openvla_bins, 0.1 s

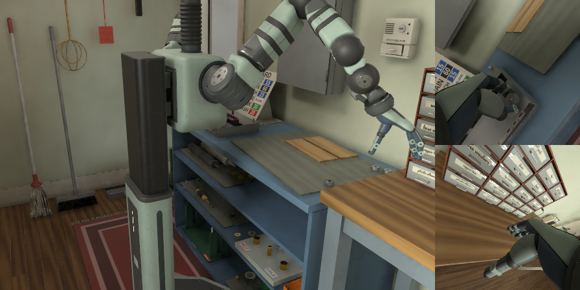R 428 17 915, -1 94 33, 98 8 -18, 81, tips 13 -10 103, 18 89 104, 3 90 105, -11 90 102. L 9 -104 1776, -1 94 34, -95 9 -30, 20, tips 12 -23 104, 19 -56 105, 5 -55 105, -9 -36 47. Base. Camera 566, 1 -94 -33

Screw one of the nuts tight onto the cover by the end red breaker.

128 128 128 128 128 128 255 128 128 128 128 128 128 128 128 128 128 128 128 128 128 127 128 169 142 17 128 128 128 128 128 128 128 128 128 128 128 128 128 128 128
